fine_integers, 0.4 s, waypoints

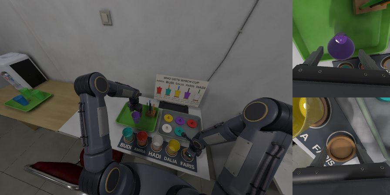R 338 -202 37, 0 0 -100, 86 -51 0, 71. L 503 240 125, -1 0 -100, -26 -97 0, 91. Base. Camera 51 22 789, 69 19 -70, 27 -96 0
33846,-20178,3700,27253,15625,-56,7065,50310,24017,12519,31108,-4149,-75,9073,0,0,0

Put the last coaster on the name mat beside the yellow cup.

33816,-20208,1997,27354,15441,-99,6457,50384,24006,9496,31110,-4141,-72,9073,22,41,0
